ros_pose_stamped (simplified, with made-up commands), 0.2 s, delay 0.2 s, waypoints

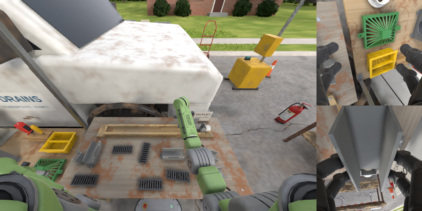R 597 -245 984, 11 -43 -90, 99 2 11, 49, tips 19 -33 146, 18 31 146, -18 32 146, -18 -33 146. L 238 638 1031, 15 42 -89, 5 90 43, 95, tips 18 56 146, 18 -56 147, -18 -56 147, -18 56 147. Base. Head 0 45. Camera 115 1 1654, 71 0 -71, 0 -100 0
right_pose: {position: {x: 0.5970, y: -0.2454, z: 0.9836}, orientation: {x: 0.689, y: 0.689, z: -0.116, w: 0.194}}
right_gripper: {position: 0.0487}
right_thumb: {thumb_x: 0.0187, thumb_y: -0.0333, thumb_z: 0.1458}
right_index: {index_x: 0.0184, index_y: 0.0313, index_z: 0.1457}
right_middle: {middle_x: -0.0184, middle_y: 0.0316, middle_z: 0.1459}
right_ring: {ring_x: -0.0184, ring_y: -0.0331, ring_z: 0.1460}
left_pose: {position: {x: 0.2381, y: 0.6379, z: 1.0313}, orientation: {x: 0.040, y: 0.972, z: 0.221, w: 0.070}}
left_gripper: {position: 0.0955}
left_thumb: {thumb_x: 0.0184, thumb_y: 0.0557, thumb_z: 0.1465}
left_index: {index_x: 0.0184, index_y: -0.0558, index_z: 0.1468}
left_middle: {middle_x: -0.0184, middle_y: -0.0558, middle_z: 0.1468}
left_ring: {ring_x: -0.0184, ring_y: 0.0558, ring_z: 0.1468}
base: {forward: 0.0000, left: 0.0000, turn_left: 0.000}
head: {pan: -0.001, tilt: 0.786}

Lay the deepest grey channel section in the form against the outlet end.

right_pose: {position: {x: 0.5995, y: -0.2632, z: 0.9552}, orientation: {x: 0.698, y: 0.679, z: -0.116, w: 0.195}}
right_gripper: {position: 0.0340}
right_thumb: {thumb_x: 0.0185, thumb_y: 0.0031, thumb_z: 0.1305}
right_index: {index_x: 0.0184, index_y: -0.0221, index_z: 0.1151}
right_middle: {middle_x: -0.0184, middle_y: -0.0214, middle_z: 0.1155}
right_ring: {ring_x: -0.0184, ring_y: 0.0224, ring_z: 0.1152}
left_pose: {position: {x: 0.2371, y: 0.6379, z: 1.0315}, orientation: {x: 0.040, y: 0.972, z: 0.221, w: 0.070}}
left_thumb: {thumb_x: 0.0184, thumb_y: 0.0558, thumb_z: 0.1464}
left_index: {index_x: 0.0184, index_y: -0.0560, index_z: 0.1470}
left_middle: {middle_x: -0.0184, middle_y: -0.0560, middle_z: 0.1470}
left_ring: {ring_x: -0.0184, ring_y: 0.0560, ring_z: 0.1470}
base: {forward: 0.0001, left: 0.0001, turn_left: 0.000}
head: {pan: 0.017, tilt: 0.782}
